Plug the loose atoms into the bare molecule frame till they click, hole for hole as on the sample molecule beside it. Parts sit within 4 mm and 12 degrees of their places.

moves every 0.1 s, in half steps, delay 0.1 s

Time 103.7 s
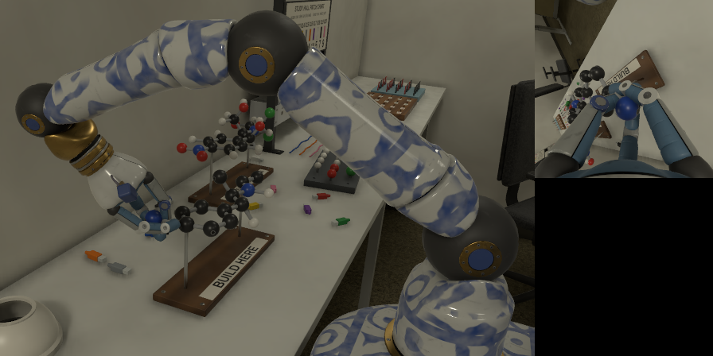C521 R467598438564575515423563511017t500511638i502484639m521505633e500524406

hold
R500500500t500507495i484499490m507490491
Rt500501500i500500501m501500500
Rt500499500i501501500m499500500
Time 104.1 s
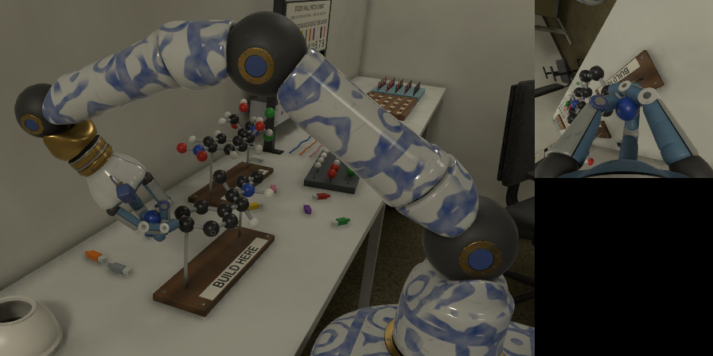C521 R467598438564575515423563511017t500511638i502483638m521505633e500524406

Rt500498500i500502500m498500501
Rt500497500i499502499m497500500
R500500500t500495501i500504500m495500502
Rt500480507i508512503m481505508
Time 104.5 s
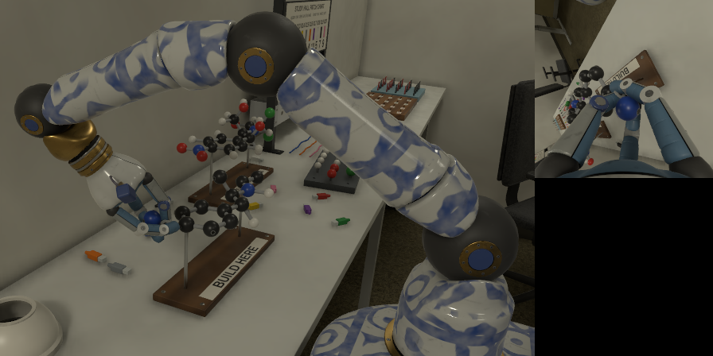C521 R467598438564575515423563511017t500510638i506483640m521507633e500524406

Rt500478507i512520506m468506512
Rt500475507i514520505m468508511
Rt500478504i512522504m468505507
Rt500461506i493507497m494494498
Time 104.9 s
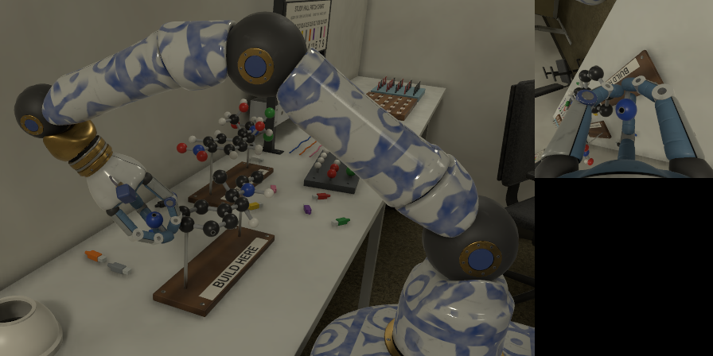C521 R467598438564575515423563511013t500488645i517500644m494512644e500524406

Rt500469505i471491483m521481483
Rt500461498i501504501m496500501
Rt500482496i511507505m489506505
Rt500496496
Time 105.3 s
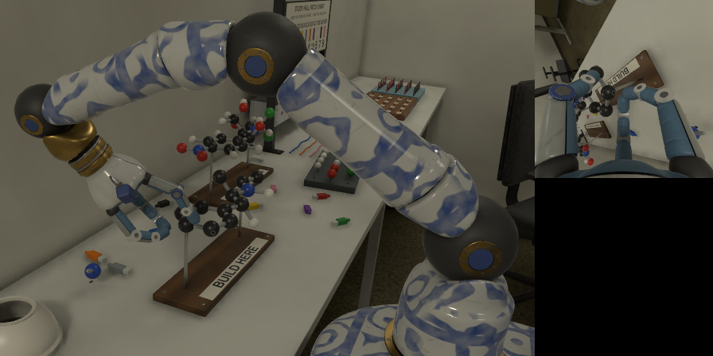C521 R467598438564575515423563511029t500448651i507503639m493503639e500524406

Rt500511498
Rt500515499
Rt500513500
Rt500512500
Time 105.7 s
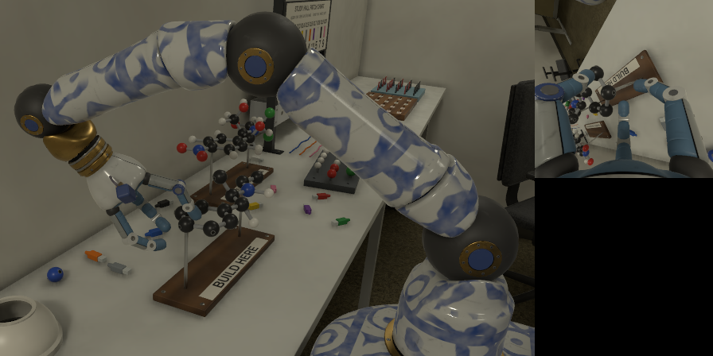C521 R467598438564575515423563511052t500449647i522513646m478512646e500524406

Rt500512500
Rt500512500
Rt500512500
Rt500507499i494496498m506497498
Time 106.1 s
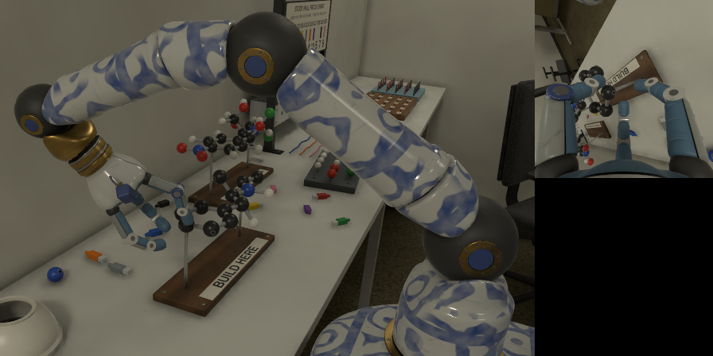C521 R467598438564575515423563511042t500464647i522513646m478512646e500524406

Rt500520492i475485486m525486486
R498498500t500503500i501501501m499501501
R491490498t500507498i496498498m505498498
R487482497t500494504i514508506m486508506
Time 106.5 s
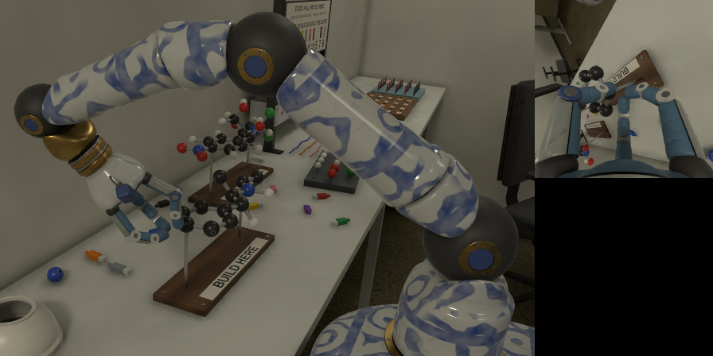C521 R467598438564576515423563511010t500480643i508504640m492505640e500525406

R481478496499498502500i509505503m491505503
R473478498496494507500
R461480501490486517500
R450484506485480522500
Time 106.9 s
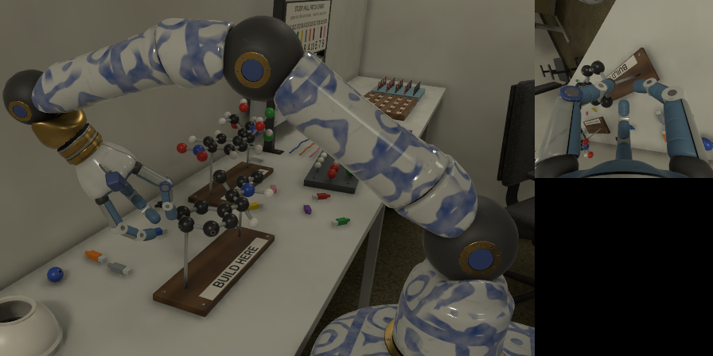C521 R462594438561577515421561508033t500475647i521512646m479512646e499526406

R442494514482474527500
R437506519481470531500
R440514523479468532500
R444520524479468532500
